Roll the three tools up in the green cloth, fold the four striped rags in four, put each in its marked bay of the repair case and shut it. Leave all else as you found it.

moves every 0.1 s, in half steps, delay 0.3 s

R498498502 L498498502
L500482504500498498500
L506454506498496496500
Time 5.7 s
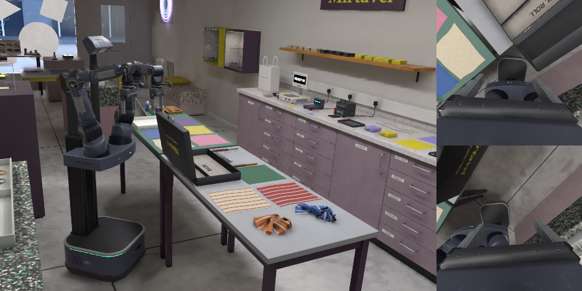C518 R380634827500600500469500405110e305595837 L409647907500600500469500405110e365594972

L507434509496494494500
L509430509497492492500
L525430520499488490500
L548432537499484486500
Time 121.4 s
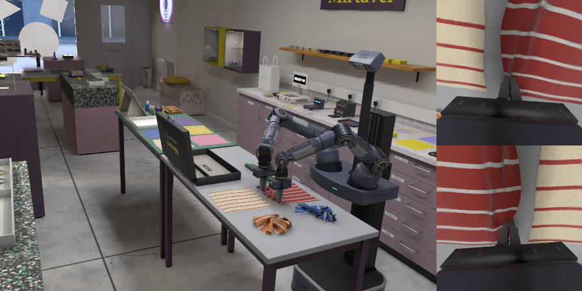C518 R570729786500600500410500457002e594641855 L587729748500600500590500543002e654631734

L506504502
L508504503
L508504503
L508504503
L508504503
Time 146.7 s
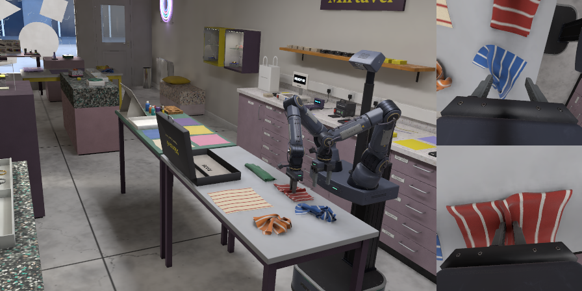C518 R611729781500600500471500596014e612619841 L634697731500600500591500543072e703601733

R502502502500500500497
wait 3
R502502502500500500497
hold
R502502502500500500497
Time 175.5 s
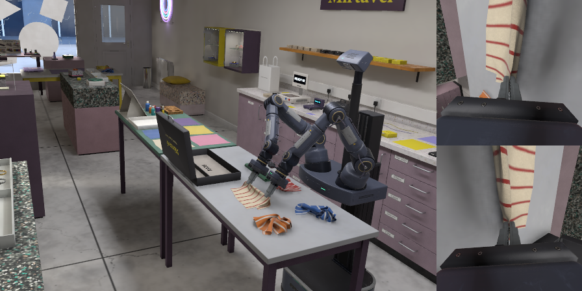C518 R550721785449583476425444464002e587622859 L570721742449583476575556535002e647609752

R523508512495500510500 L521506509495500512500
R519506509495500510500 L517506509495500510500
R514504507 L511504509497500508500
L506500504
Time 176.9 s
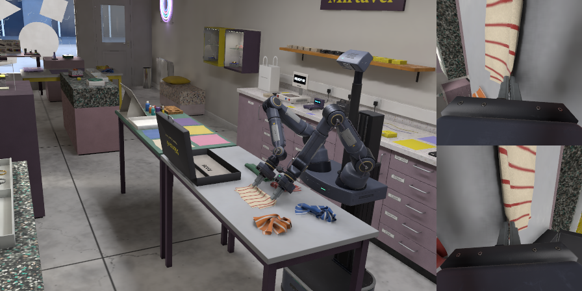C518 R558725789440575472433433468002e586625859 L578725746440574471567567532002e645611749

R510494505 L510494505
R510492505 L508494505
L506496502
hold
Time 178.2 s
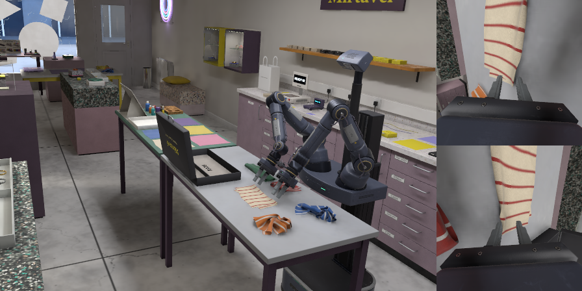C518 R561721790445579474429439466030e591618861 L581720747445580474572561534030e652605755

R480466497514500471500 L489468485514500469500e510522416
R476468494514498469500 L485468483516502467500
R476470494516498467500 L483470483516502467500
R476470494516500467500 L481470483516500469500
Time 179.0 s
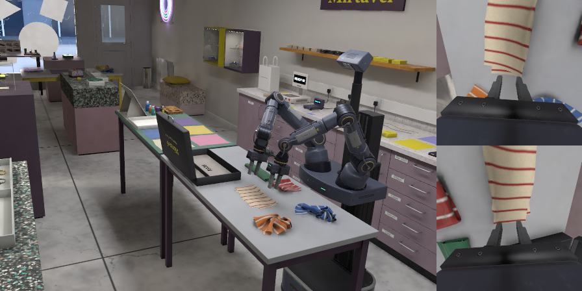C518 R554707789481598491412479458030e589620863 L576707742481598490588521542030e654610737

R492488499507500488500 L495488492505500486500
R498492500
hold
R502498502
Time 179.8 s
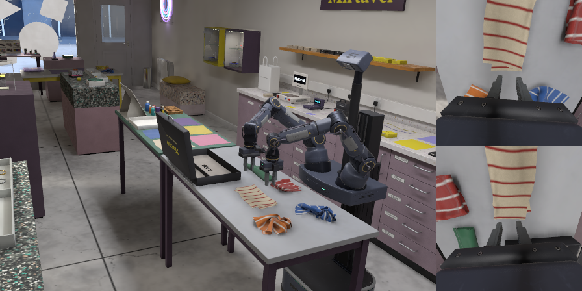C518 R549702788500600500410500457030e584627857 L572702738500600500590500543030e647617735

R504496496 B493532499
B492543499
B490551499
B488559500
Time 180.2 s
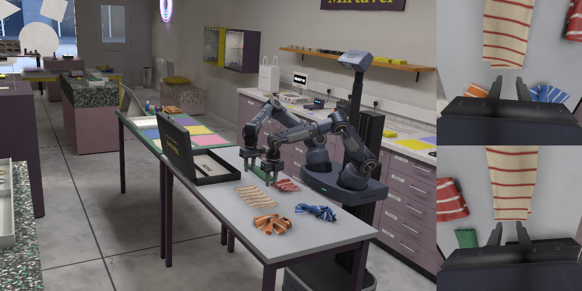C518 R551702786500600500409500458030e586627854 L574702736500600499590500543030e649617732

B487562500
B487566499
B487566499
B488564500
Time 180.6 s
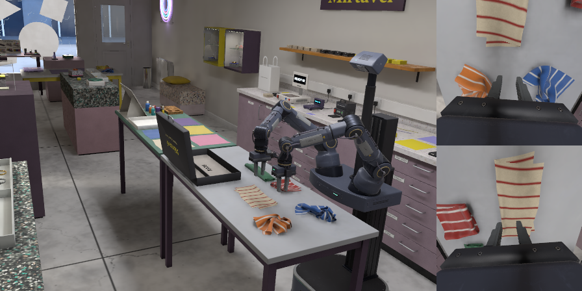C518 R562702771500600500409500458030e599627837 L585702721500600500590500543030e661617715

B488561500
B489557499
B490548499
B492540500
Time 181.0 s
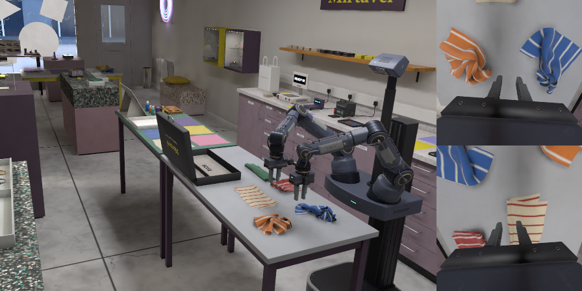C518 R581702746500600500409500458030e616627814 L604702696500600500590500543030e678617692

B494530500
B497518500
B499507500
hold
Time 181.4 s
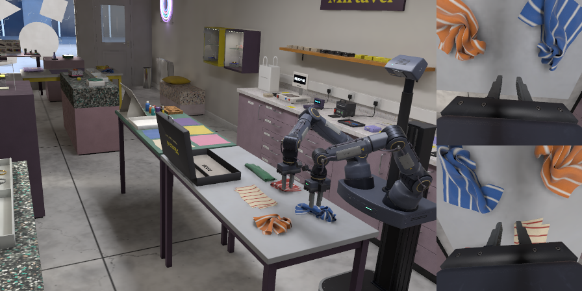C518 R593702729500600500409500458030e629627797 L617702679500600500591500542030e691617675

hold
hold
hold
hold
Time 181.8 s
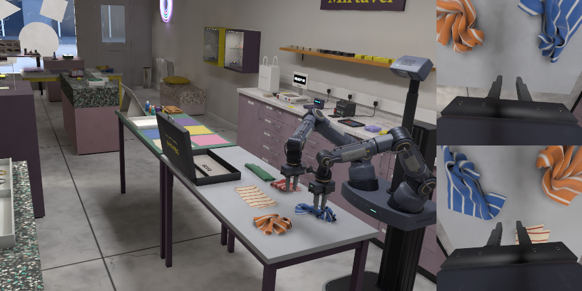C518 R596702725500600500409500458030e632627793 L619702675500600500591500542030e693617671

hold
R504498502500502500508 L502498502500500500508
R509498511500508500500 L499500508500502500500
R517498521500518500500 L497500516500504500500
R522498530500528500500 L494500524500506500500
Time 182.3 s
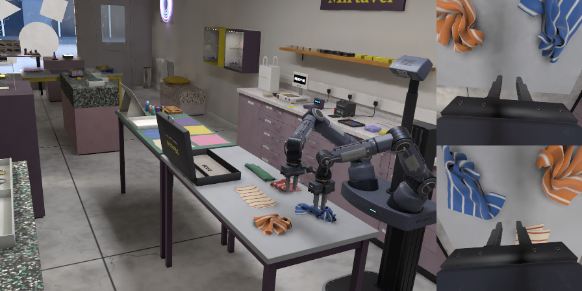C518 R596702725500600500409500458030e632627793 L619702675500600500591500542030e693617671

R530500536500534500500 L494500528500506500500
R531498538500534500500 L494502530500506500500
R531498540500536500500 L494502530500508500500
R531498538500536500500 L492502530500508500500
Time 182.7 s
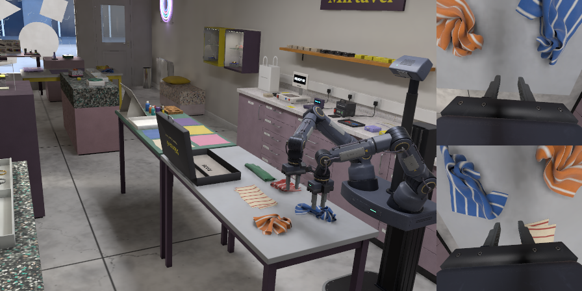C518 R598702728500600500406500466038e634624797 L618702677500600500591500541038e692618672

R531498538500536500500 L492502530500508502500
R532498536500536500500 L494502530500508502500
R530498534500536500500 L496504530500508500500
R530500530500534500500 L496506530500510500500
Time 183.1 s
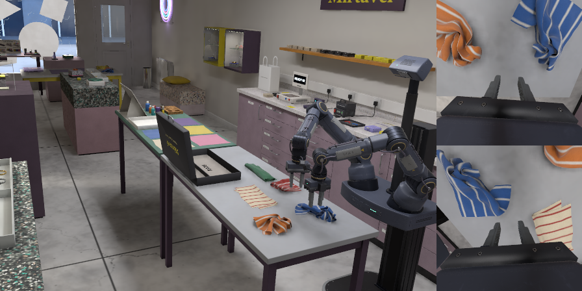C518 R605702737500600500400500495038e639618803 L616703684501600500594500535038e690618674

R530500528500534500500 L494506530500510500500
R530500524500536500500 L494504530502510500500
R531500522500536498500 L496504530502510500500
R529500518500536498500 L496506528500510500500
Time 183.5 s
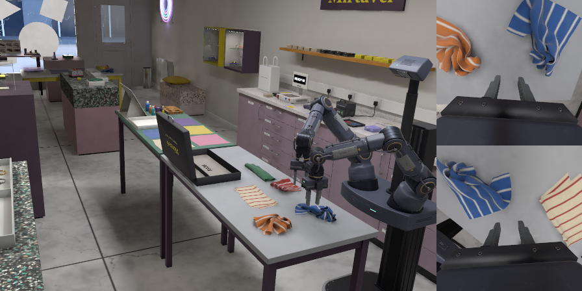C518 R611702744500600500402500521038e645612808 L615704690500600500596500529038e688619677

R529500518500534500500 L496508528500510502500
R529500516500534500500e517490511 L496508528500510502500
R529500516500536500500 L498508528500510500500
R527500514500536500500 L496508528500510500500
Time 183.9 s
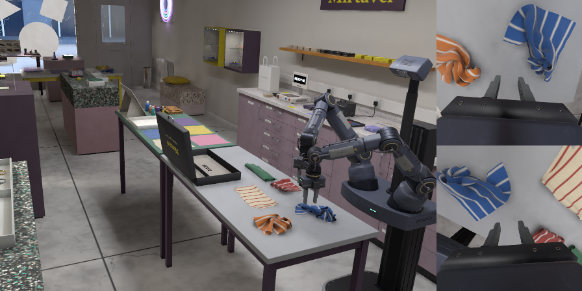C518 R617702749500600500411500546038e650608810 L613705696500600500598500522038e685621679

R529500512500534500500 L498508528500510500500
R529500510500536500500 L498508530500510500500
R529502510500536500500 L498508530500510500500
R527502510502534500500 L496508528500510500500
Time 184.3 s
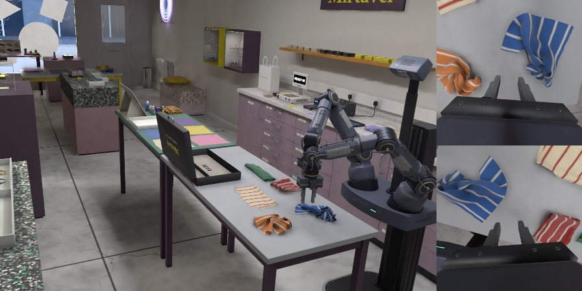C518 R622703752500600500424500565038e655606812 L612707702500600500599500516038e683622681

R527502510500534500500 L496508528500512500500
R528500508500536500500 L498508528500512500500
R529500510500536500500 L498508528500510502500
R529500510500536500500 L496508528500510502500
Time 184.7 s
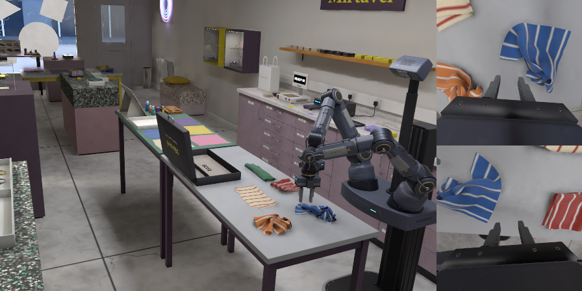C518 R628703754500600500446500584038e659603813 L611709709500600500600500507038e681623684

R529502510500536500500 L498508528500510500500
R526502508500530500500 L498506526500510500500
R522500505500526500500 L499506522500508500500
R518500505500522500500 L499504516500506500500
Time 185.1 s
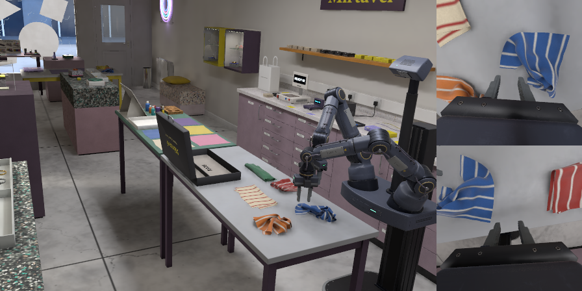C518 R634704756500600500470500595038e664601814 L610711715500600500600500499038e679625687

R516500505500516500500 L499502512500506500500
R510500503500508500500 L501500508
hold
hold
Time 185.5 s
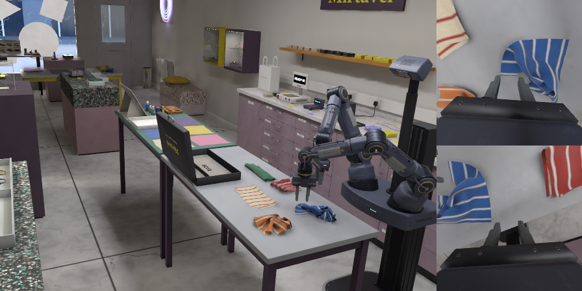C518 R638704757500600500488500599038e667599814 L609713719500600500600500494038e677627690

hold
R502498500
hold
L502498498
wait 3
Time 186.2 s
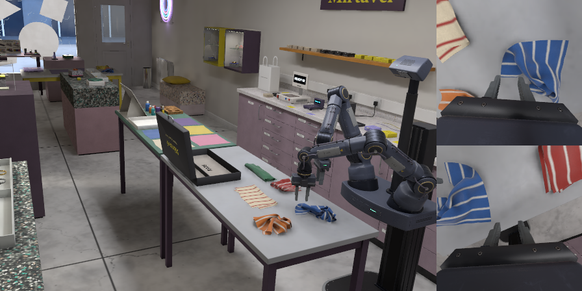C518 R639704758500600500494500600038e668599814 L609713720500600500600500491038e676627690

L502516498
L502532498
L502546498500498500500
L502550498
L502552498
L502550498
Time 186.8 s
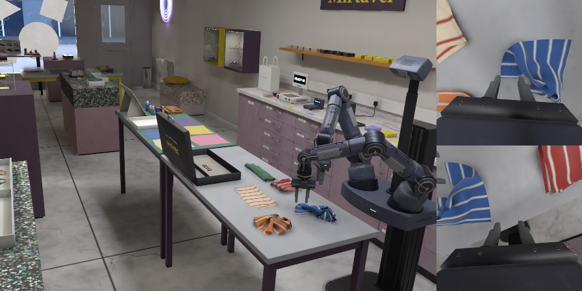C518 R639704758500600500494500600038e668599814 L609715720500600500600500491038e675628690

L502536498
L502518500
R502498500500502500500 L502506500
hold
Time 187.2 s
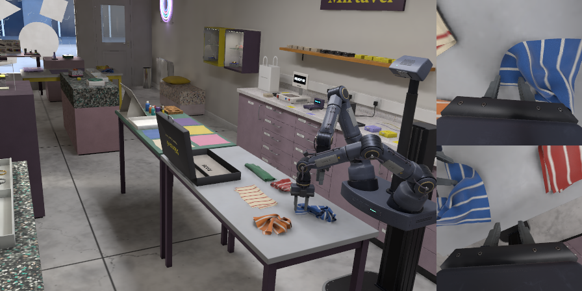C518 R639704758500600500494500600038e668599814 L609727720501600500600499492038e672633690

hold
L502506500502500502495
hold
hold
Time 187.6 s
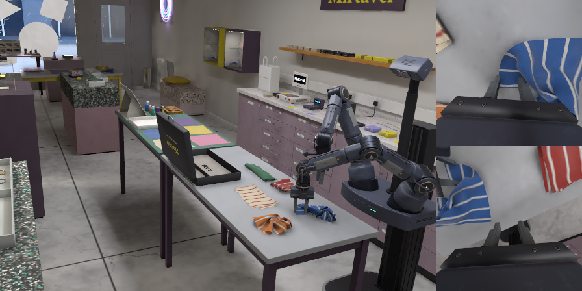C518 R639704758500600500495500600038e668599814 L609729720501600500600499492038e672634690

hold
hold
L502506500500500502495
hold
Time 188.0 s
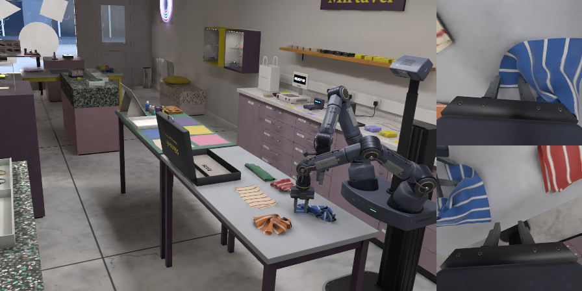C518 R639704758500600500495500600038e668599814 L609729720500600500600500492038e672634690

L502506500500500500495
hold
L502506500500500502495
hold
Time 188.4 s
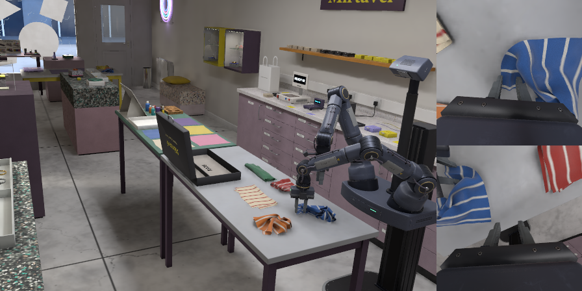C518 R639704758500600500495500600038e668599814 L609729720500600500600500492029e672634690

L502506500500500502495
hold
L502506500502500500496
hold
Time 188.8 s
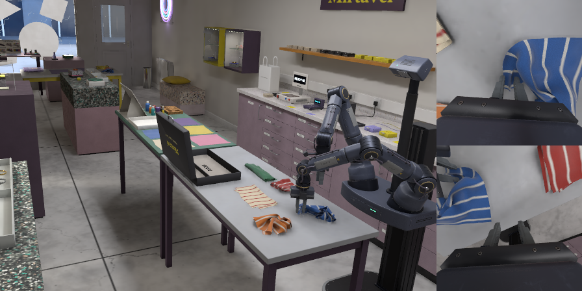C518 R639704758500600500495500600038e668599814 L609729720500600500600500493019e672634690

L502506500500500500497
hold
L502506500500500502497
hold
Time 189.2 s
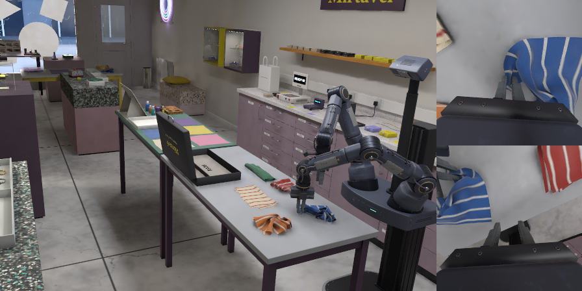C518 R639704758500600500495500600038e668599814 L609729720501600500600499493011e672634690

hold
hold
hold
L502506498500500500505
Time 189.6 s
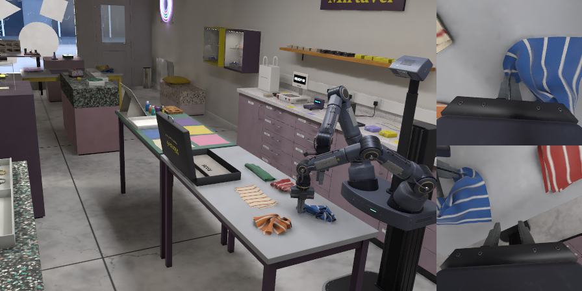C518 R639704758500600500495500600038e668599814 L609729720500600500600500493002e672634690

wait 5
L500500500502508500500
L496492498502518500500
L490486497500526500500
L486480499500530502500
L484482499500534502500
L484490499500534500500
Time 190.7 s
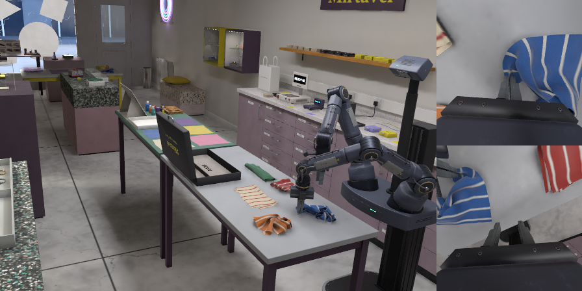C518 R639704758500600500495500600038e668599814 L608729720500600500599500487003e672634690

L482494499500534500500
L482496497500534500500
L482496497500532502500
L484498499500532502500
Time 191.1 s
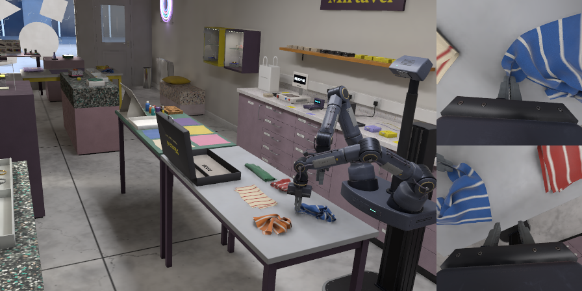C518 R639704758500600500495500600038e668599814 L605726719500600500593500464003e671636689

L486496499500530500500
L488496497500526500500
L488498497500520500500
L492498499500516500500
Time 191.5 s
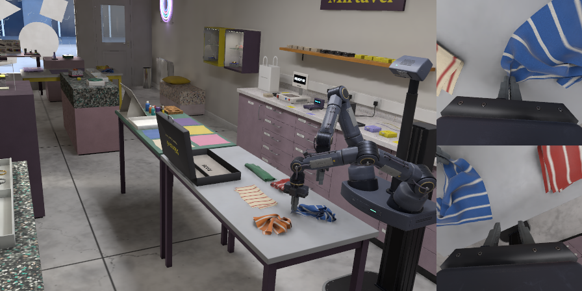C518 R639704758500600500495500600038e668599814 L601725719500600500582500443002e669640690

hold
L500498500
hold
hold
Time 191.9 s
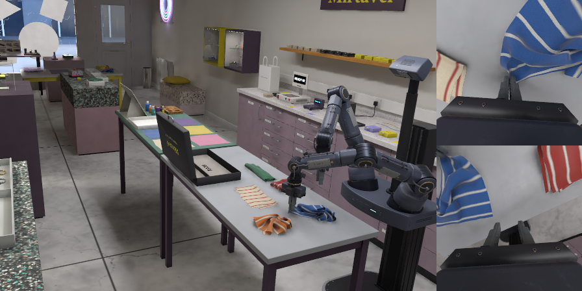C518 R639704758500600500495500600038e668599814 L598725719500600500572500430002e667643691

hold
hold
hold
R501508484500498500500
R500518468
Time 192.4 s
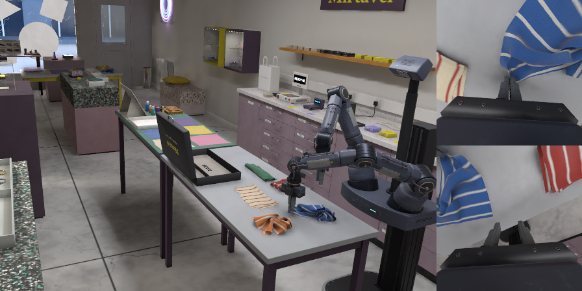C518 R639704758500600500495500600038e668599814 L598725719500600500571500430002e667643691

R497526456500496500500
R497530452500496500500
R497532450500496500500
R498532448500496500500
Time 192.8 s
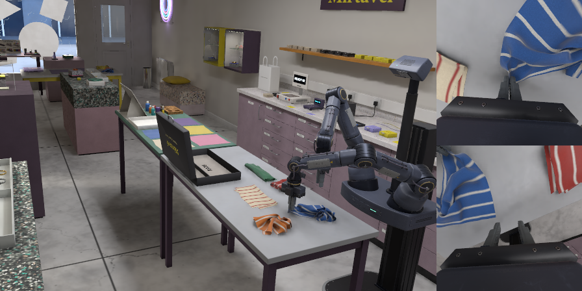C518 R639707754500600500494500600038e664600812 L598725719500600500571500430002e667643691

R497536452500496502500e455528455
R497542460e457528457
R500548472500498500500
R501552482
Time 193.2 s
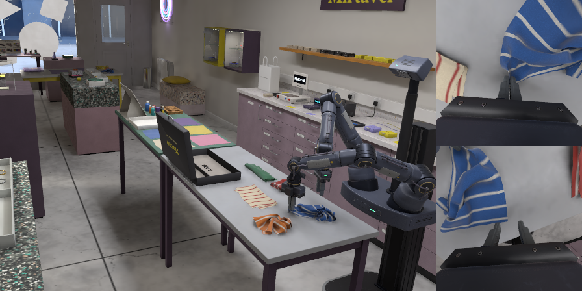C518 R637714743500600500490500600038e655604802 L598725719500600500571500430002e667643691

R501550492
R502538496
R502524498
R502514498
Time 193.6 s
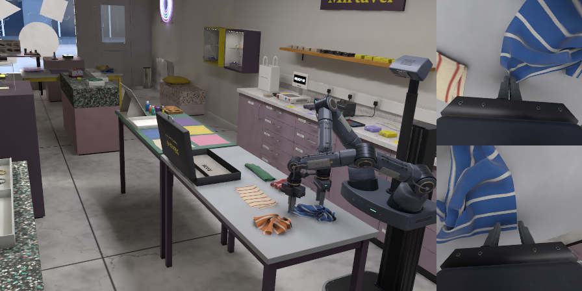C518 R637725738500600501489499599038e647610793 L598725719500600500571500430002e667643691

hold
hold
R502506500500500500495
hold
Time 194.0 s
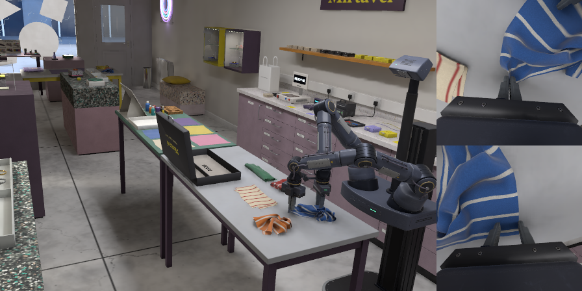C518 R637729737500600500489500599038e644613790 L598725719500600500571500430002e667643691

hold
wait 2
R502506502500500500495
hold
R502506502500500500495
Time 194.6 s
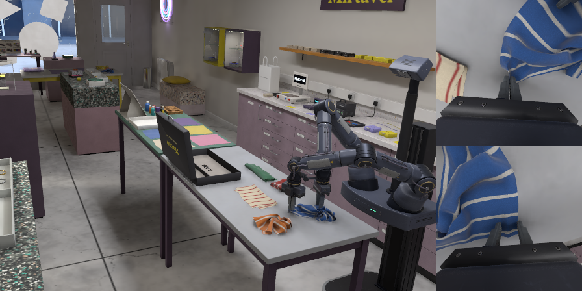C518 R637729737500600500489500599034e644613790 L598725719500600500571500430002e667643691

hold
R502506502500500500495
hold
R502506502500500500495
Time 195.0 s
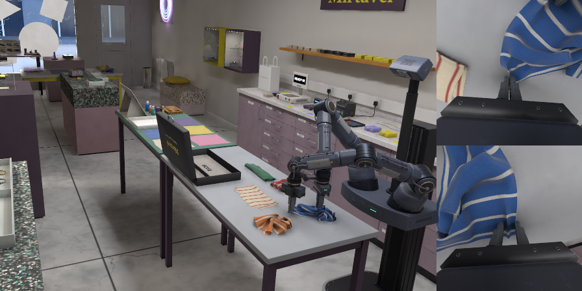C518 R637729737500600500489500599024e644613790 L598725719500600500571500430002e667643691

hold
R502506502500500500495
hold
R502506502500500500497
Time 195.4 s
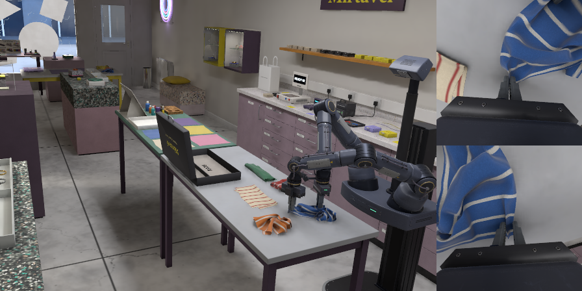C518 R637729737500600500489500599015e644613790 L598725719500600500571500430002e667643691

L502498500
R502506504502500500497
hold
hold
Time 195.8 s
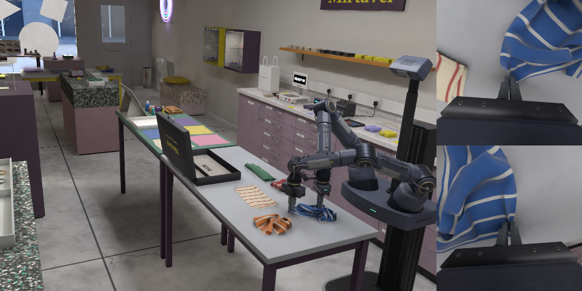C518 R637729737500600500489500599005e644613790 L598725719500600500571500430002e667643691

hold
hold
R502506504500500500505
hold
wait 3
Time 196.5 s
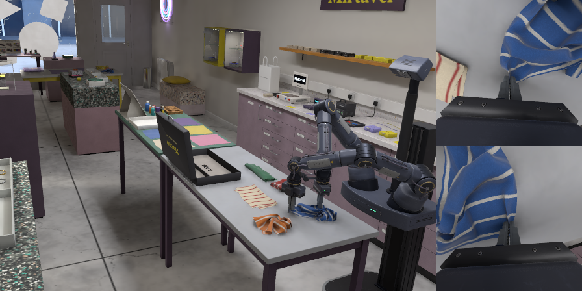C518 R637729737500600500489500599002e644613790 L598725719500600500571500430002e667643691

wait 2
R506476502502494500492 L505490492500504500492
R510448499502488500500 L507476484500506500500
R515428493500480500500 L510454475500506502500
R517428491500474500500 L514438471500504500500
R514432495500470500500 L518434469
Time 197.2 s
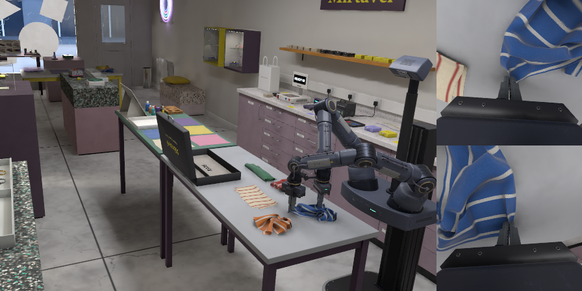C518 R637726737500600500486500599002e645612790 L598724718500600500570500429002e668643690

R514438497500468500500 L522438467500496500500
R514444501500468498500 L526442468500492500500
R516448501500470500500 L528446470500490500500
R514448501500470500500 L530450472500488500500
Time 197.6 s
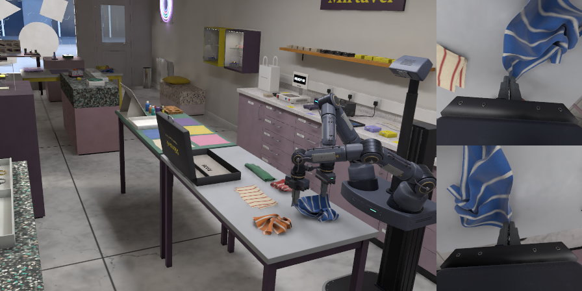C518 R640711736499600500467500594002e651607797 L601712712500600500569500427002e672636686

R512450503500468500500 L532450472500488500500
R510454503500470500500e509496521 L532452472500488500500
R510454503500468500500 L534452474500486500500
R510454503500468500500 L536454474500486498500
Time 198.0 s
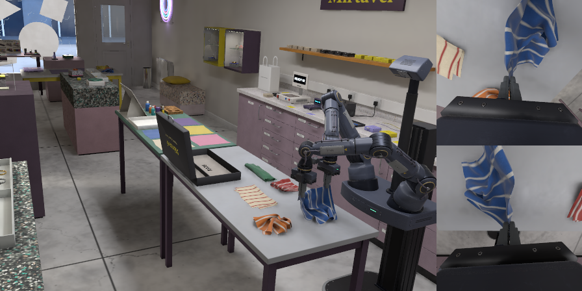C518 R642700736500600500447500585002e656603802 L606701705500600500574500433002e679627681

R510454505500468500500 L536454474500484498500
R508458507502470500500 L536458476500482500500
R506460506500470500500 L540460479500482500500
R505462508500468500500 L541462481500480500500
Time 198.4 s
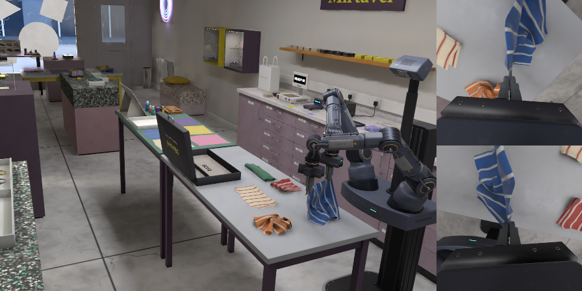C518 R644691736500600499429500570002e659602807 L613691700500600500580500441002e686620677

R505466508500468500500 L541466485500478500500
R503468510500468500500 L543466487500476500500e539478489
R501470510500470500500 L543470489500476498500
R501472512502470500500 L545472491500474498500
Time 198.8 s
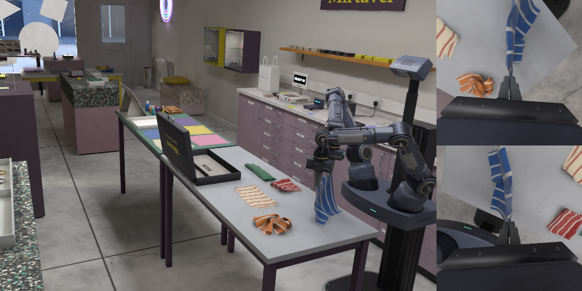C518 R645682738500600500415500552002e663600810 L621683695500600500588500453002e695614675

R501474512502470500500 L547472493500472500500
R499476510500470500500 L548474495500472500500
R497476510500468500500 L550476497500472500500
R497478510500468500500 L550478499500470500500
